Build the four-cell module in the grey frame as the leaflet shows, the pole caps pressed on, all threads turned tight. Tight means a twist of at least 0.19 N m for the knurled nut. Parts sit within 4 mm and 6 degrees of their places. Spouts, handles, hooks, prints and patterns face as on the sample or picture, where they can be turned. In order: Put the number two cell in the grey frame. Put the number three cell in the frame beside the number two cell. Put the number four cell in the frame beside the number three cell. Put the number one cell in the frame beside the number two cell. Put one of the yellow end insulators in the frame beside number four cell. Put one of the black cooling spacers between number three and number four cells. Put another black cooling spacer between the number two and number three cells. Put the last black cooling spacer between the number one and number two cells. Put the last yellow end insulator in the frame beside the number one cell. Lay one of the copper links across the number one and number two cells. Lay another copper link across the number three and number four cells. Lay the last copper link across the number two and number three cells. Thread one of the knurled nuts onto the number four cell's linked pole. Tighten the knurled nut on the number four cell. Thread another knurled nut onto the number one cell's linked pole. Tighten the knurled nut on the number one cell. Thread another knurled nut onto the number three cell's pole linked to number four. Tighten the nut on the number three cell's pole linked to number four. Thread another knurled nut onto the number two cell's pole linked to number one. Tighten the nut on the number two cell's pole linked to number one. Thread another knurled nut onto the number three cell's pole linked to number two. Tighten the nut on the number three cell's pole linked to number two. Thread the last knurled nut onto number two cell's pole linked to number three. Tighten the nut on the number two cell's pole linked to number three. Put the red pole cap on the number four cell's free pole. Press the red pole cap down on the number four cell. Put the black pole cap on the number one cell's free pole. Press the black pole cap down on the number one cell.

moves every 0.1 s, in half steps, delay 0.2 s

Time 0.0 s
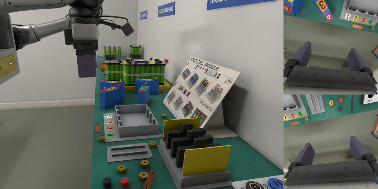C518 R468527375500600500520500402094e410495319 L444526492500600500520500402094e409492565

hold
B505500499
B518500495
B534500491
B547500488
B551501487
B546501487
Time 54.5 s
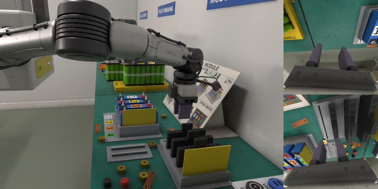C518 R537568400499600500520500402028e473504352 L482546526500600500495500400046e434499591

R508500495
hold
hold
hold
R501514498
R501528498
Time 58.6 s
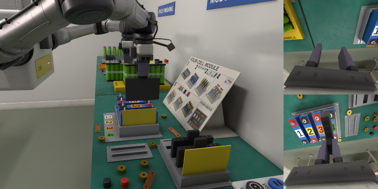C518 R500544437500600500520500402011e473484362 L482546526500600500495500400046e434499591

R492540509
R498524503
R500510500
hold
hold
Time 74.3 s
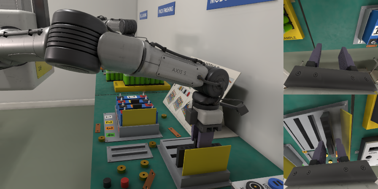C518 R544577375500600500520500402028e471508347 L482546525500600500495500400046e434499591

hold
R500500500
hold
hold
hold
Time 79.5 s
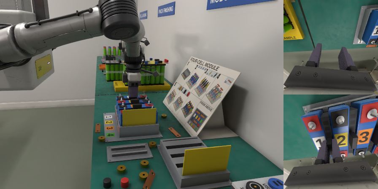C518 R492576468500600500520500402011e486494395 L482546526500600500495500400046e434499591

hold
hold
hold
hold
hold
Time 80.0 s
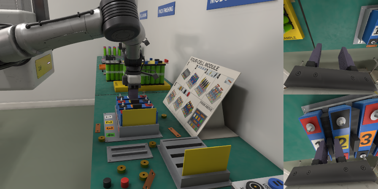C518 R492577468500600500520500402022e486494395 L482546526500600500495500400046e434499591

hold
R500482500
R500460500
R501444498500500500497
R503438495
R510450480
R520470463e489482462
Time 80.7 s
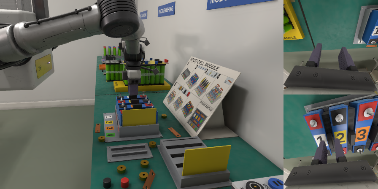C518 R492566467500600500520500402022e484489392 L482546526500600500495500400046e434499591

R533490438e488494445
R546502415e486506426
R554506399e483512417
R558506392e479518412
R559508391e475518417
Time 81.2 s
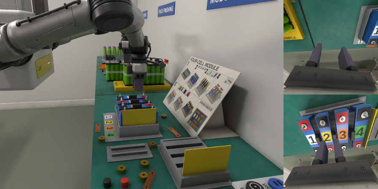C518 R502563449500600500520500402019e480488376 L482546526500600500495500400046e434499591

R559508391e473518425
R559506391e473518432
R561508389e472520436
R559508391e475518448
R559508391e476522453
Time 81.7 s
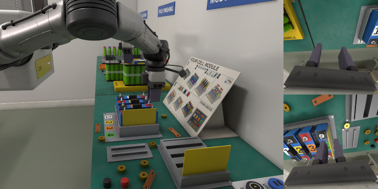C518 R516565422500600500520500402019e473494355 L482546526500600500495500400046e434499591

R559506391e479522460
R561506389e484518470
R559506391e488518478
R556506396e492522483
R551506407e498520492
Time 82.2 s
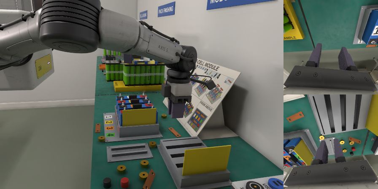C518 R532567392499600500520500402019e468499346 L482546525500600500495500400046e434499591

R546506418e504516501
R537506433e507512504
R528502449
R519502467
R512502482
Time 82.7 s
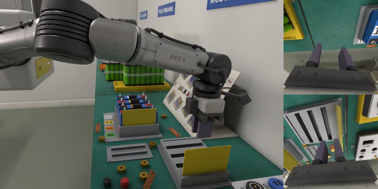C518 R544568369499600500520500402019e468504345 L482546525500600500495500400046e434499591

R507500493
hold
hold
hold
R500512500
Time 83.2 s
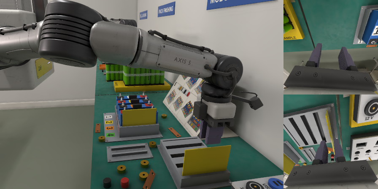C518 R546568365500600500520500402019e469504346 L482546526500600500495500400046e434499591

R500526500
R500536500
R499534502
R500526500
R500516500
